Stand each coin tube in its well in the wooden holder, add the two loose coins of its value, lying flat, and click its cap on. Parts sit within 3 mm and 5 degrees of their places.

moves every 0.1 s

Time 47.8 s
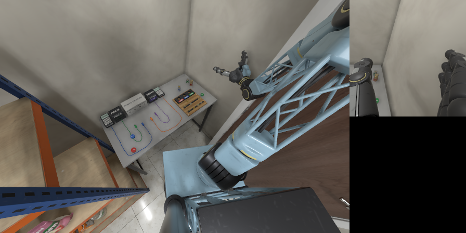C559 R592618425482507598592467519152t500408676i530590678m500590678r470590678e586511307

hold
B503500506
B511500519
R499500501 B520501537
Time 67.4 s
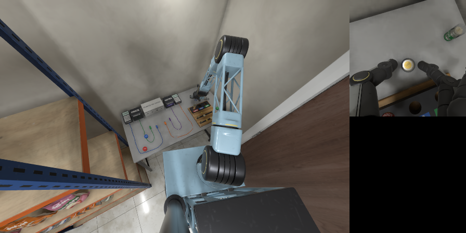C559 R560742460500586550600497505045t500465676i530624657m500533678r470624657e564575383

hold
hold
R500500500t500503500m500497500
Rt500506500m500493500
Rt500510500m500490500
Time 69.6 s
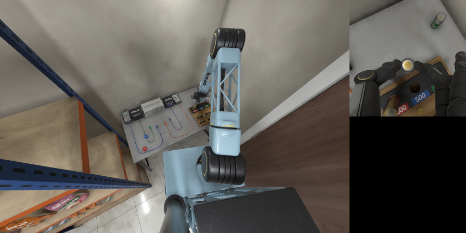C559 R563734449510586550599498484024t500475675i530608670m500522677r470608670e553564379

R510486462499528499500e446483490
R510493467499523499500i500497502r500497502
R507502475500515499500
R504508486500507499500
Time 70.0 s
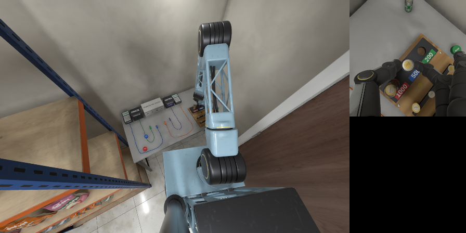C559 R567730436525586544589497454024t500475675i530605672m500522677r470605672e539560377

R501510494
R501508498
hold
R500500500
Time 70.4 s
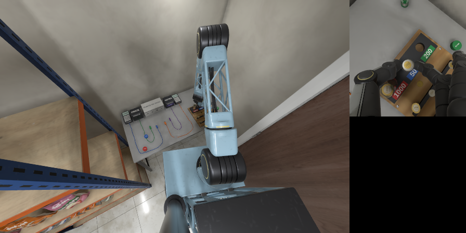C559 R567734434527586544588497452024t500475675i530604673m500522677r470604673e538562378

hold
hold
R500500500
R500501500
R500502501
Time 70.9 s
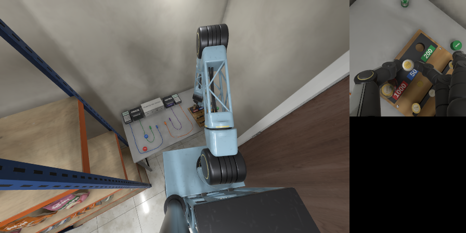C559 R567734434527586544588497452024t500475675i530604673m500522677r470604673e538563378

R500503500
R500503500
hold
R500502500
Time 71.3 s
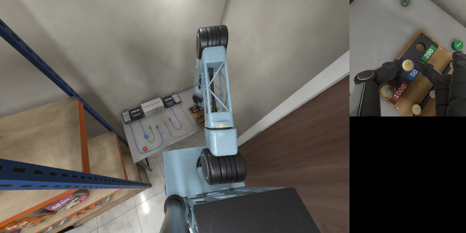C559 R567735435527586544588497452024t500475675i530604673m500522677r470604673e538564379

R500503500
R500505500
R500499500
hold
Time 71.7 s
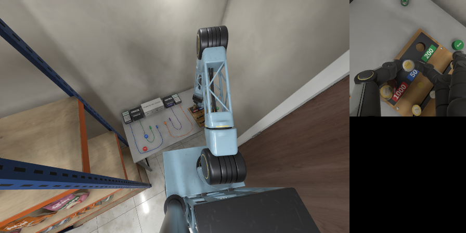C559 R567735435527586544588497452024t500475675i530604673m500522677r470604673e539564379

hold
hold
hold
R500500500
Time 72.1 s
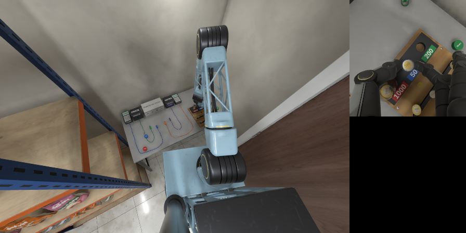C559 R567735435527586544588497452024t500475675i530604673m500522677r470604673e538564379

hold
R499501500
hold
hold
R500501500
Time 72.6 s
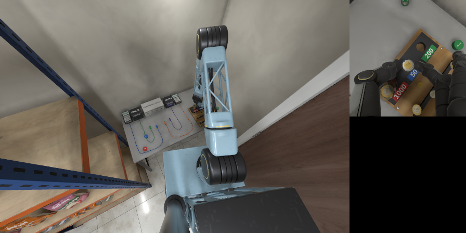C559 R567735435527586544588497452024t500475675i530604673m500522677r470604673e538564379

hold
hold
hold
R500499500
R500498500
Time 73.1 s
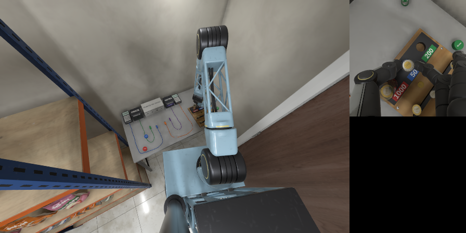C559 R567735435527586544588497452024t500475675i530604673m500522677r470604673e538564379

R500497500
R501496499
hold
hold
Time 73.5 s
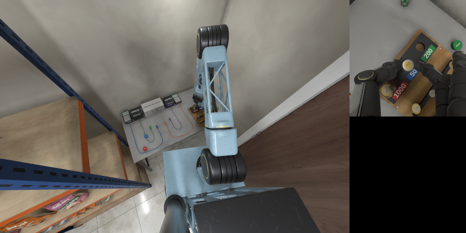C559 R567734434527586544588497452024t500475675i530604673m500522677r470604673e538563379

hold
hold
R500500500
R500502500
R500503500
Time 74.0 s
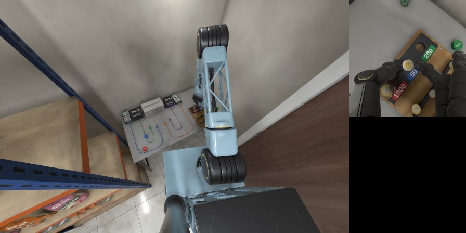C559 R567735434527586543588497452024t500475675i530604673m500522677r470604673e538563379

R500503500
R500503500
R500503500
R500504499
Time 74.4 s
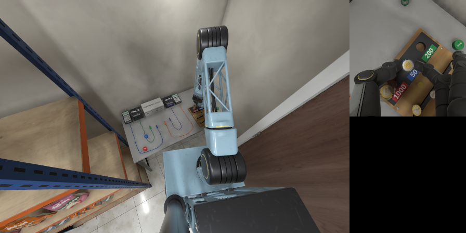C559 R567736435527586544588497452024t500475675i530604673m500522677r470604673e539564379

R501507500
R500506500
R500504500
hold
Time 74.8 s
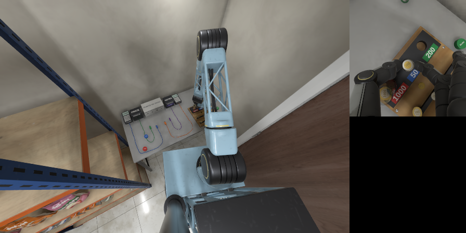C559 R567739434527586543588497452024t500475675i530604673m500522677r470604673e539567381

hold
hold
Rt500512496i500501499m500480493r500501499
R500499500t500504499i500501500m500493498r500501500
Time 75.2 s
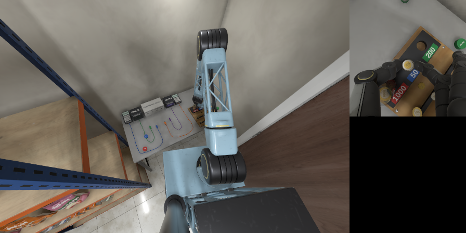C559 R567739434527586544588497452024t500475675i530604673m500522677r470604673e539567381

R500498500t500499500i500501500m500501500r500501500
hold
R500498500t500499500i500499501r500499501
R500497501m500500499
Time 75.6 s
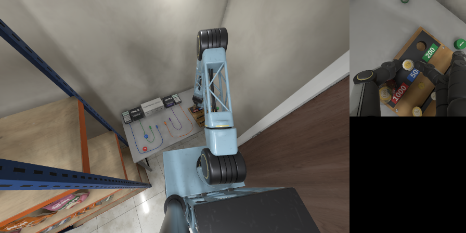C559 R567738434527586544588497452028t500473675i530604673m500524678r470604673e539566380

R502490504t500497500m500502500
R505484510500501500500t500492500i500507495m500508500r500507495
R511484524500505499500t500491500i500512492m500508500r500512492
R516489537500510499500t500494500m500506500
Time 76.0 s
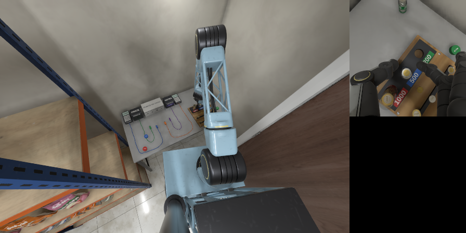C559 R570733441529586542586497449042t500466675i530611668m500531678r470611668e536564379

R518495544500513499500t500498500i500510492r500510492
R518498543500514499500i500508493r500508493
R517500541501514499500i500509493r500509493
R515500541501514499500i500507494r500507494e433554503
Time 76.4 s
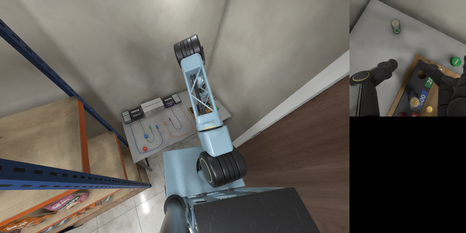C559 R578732458536586536574497433044t500465675i530622660m500532678r470622660e516575381

R515500539501513499500e442558502
R517500541501514498500i500502498r500502498e458562504
R519500545501514498500e479561508
R518502544501513498500e498550510
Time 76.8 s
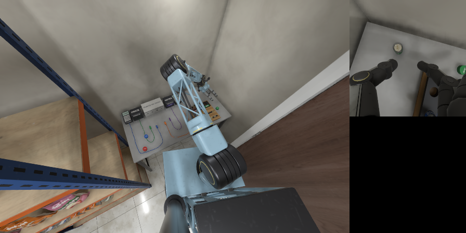C559 R584732473542586530562497421044t500465675i530624657m500532678r470624657e500599383

R516503538501509498500e510539511
R513505527501505499500e511529508
R510507518e510521506
R505507510e507510503
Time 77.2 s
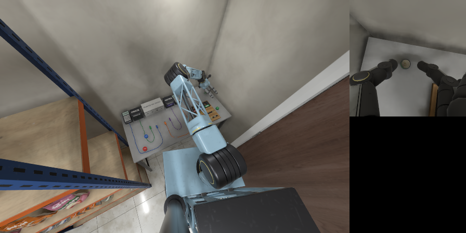C559 R589734485546585526554496416044t500465675i530624657m500532678r470624657e504612386

hold
hold
hold
hold
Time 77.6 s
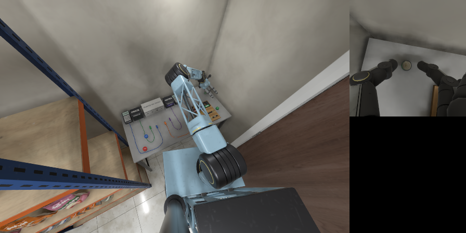C559 R589735486546585526555496416044t500465675i530624657m500532678r470624657e505613387

R499507501
R498513501
R498519501
R499518500
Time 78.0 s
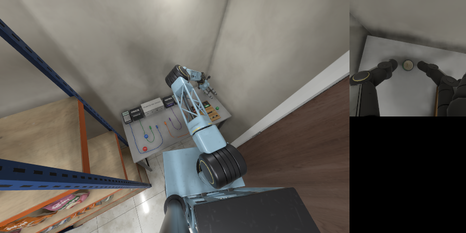C559 R589740486546585526554496416044t500465675i530624657m500532678r470624657e505617387

R500517499
R500514500
R500508500
hold
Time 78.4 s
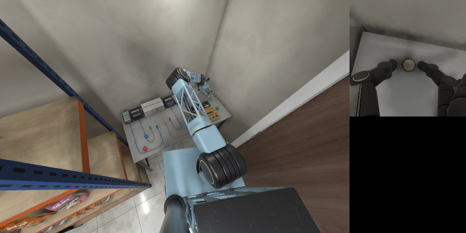C559 R589745486546585526555496416044t500465675i530624657m500532678r470624657e506621387

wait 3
Rt500502500m500497500
Rt500506500m500494500
Rt500509500m500491500
Rt500511500m500491500
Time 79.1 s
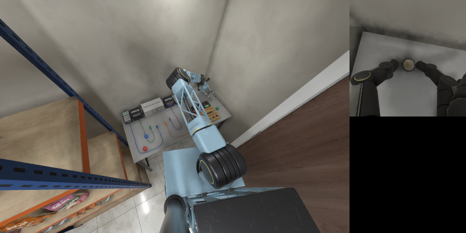C559 R589745486546585526555496416035t500469675i530624657m500527678r470624657e506621388

Rt500503500i500499501m500494499r500499501
Ri500501500m500501500r500501500
Rt500503499i500500501m500495498r500499501
Rt500510497i500494505m500484495r500494505
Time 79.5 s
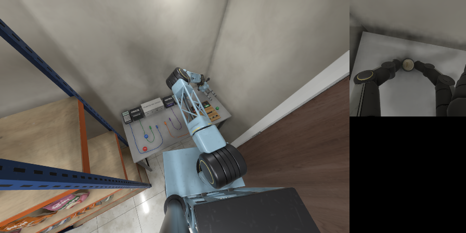C559 R589745486546585526555496416027t500473675i530625657m500524677r470625657e506621388

Rt500517494i500492507m500474490r500492507
Rt500517494i500492506m500475490r500492506
R500499500t500518494i500492506r500494504
R500497500i500492506m500476490r500495504
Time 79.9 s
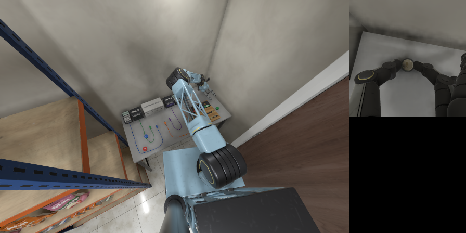C559 R589745486546585526555496416022t500475675i530615665m500521677r470611668e506621388

R499492497t500517494i500492505r500498501
R498485491i500492505m500475490
R497482481500496500500i500492505r500501499
R497484471500491500500i500492505e496455494
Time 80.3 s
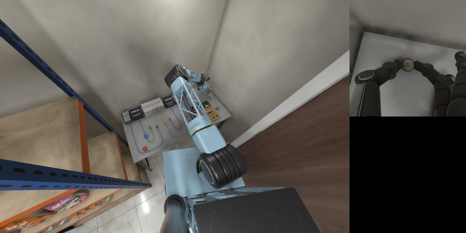C559 R588741484546585527555497417022t500476675i530607670m500521677r470604673e504614386

R497487463500488500500i500492504e508444495
R496491460499487500500
R495492461499486500500
R495495460499485501500i500496502
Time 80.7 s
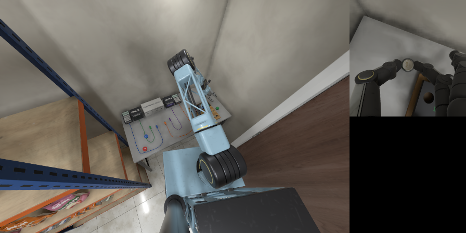C559 R586737467540584535570496429022t500476675i530598675m500521677r470603673e511590385

R495494458500484501500e563443495
R494494456500483501500
R493496458499485501500
R494499463499489501500
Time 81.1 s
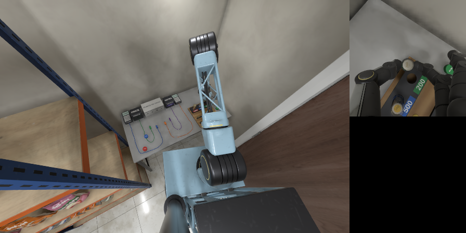C559 R584734451532584544584496446022t500476675i530595677m500521677r470603673e534571382

R496505473499494501500
R498508483
R499508492
R500505497
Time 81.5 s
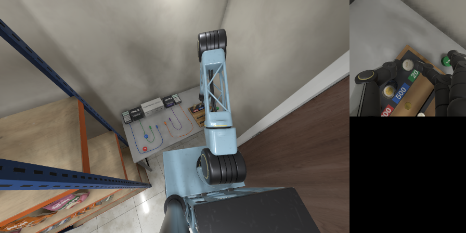C559 R582737442529585545587496451022t500476675i530595677m500521677r470603673e540569382

hold
hold
hold
hold
R501501500
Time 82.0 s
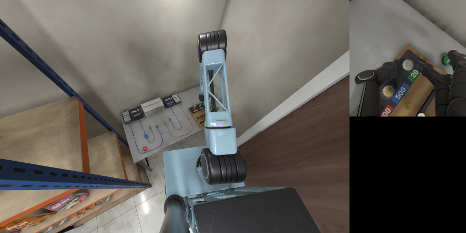C559 R582737442529585544587496451022t500476675i530595677m500521677r470603673e540569382

R501502500
R501503500
R500502500
R500502499
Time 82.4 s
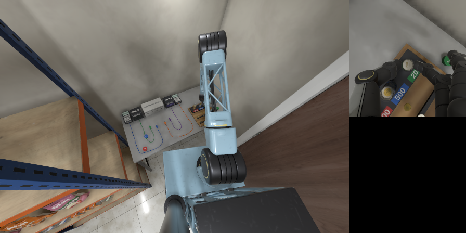C559 R583738442529585544587496451022t500476675i530595677m500521677r470603673e541570382

R500502499501500500500
R500504500
R500504500
R500505500
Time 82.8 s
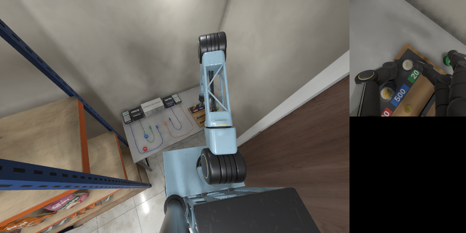C559 R583740442529585545587496451022t500476675i530595677m500521677r470603673e541571383

R500505500
R500505500
R500504500
hold
